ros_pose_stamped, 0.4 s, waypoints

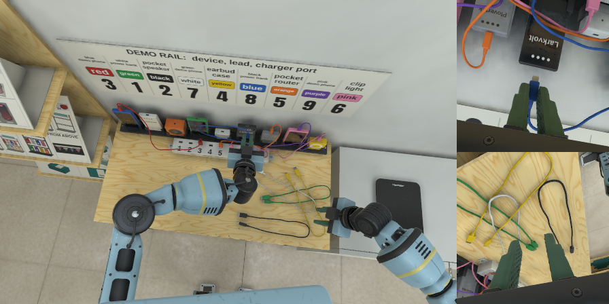R 461 -270 129, 8 42 -90, -98 18 0, 30. L 685 -6 190, 91 -1 -43, 1 100 0, 11. Base. Camera 339 19 1123, 30 3 -95, 11 -99 0
right_pose: {position: {x: 0.4610, y: -0.2702, z: 0.1290}, orientation: {x: -0.623, y: 0.751, z: 0.141, w: 0.167}}
right_gripper: {position: 0.0303}
left_pose: {position: {x: 0.6852, y: -0.0062, z: 0.1902}, orientation: {x: 0.002, y: 0.844, z: -0.004, w: 0.536}}
left_gripper: {position: 0.0113}
base: {forward: 0.0000, left: 0.0000, turn_left: 0.000}

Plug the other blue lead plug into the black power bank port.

left_pose: {position: {x: 0.7180, y: -0.0031, z: 0.1862}, orientation: {x: 0.003, y: 0.846, z: 0.000, w: 0.532}}
left_gripper: {position: 0.0001}
base: {forward: 0.0000, left: 0.0002, turn_left: 0.000}
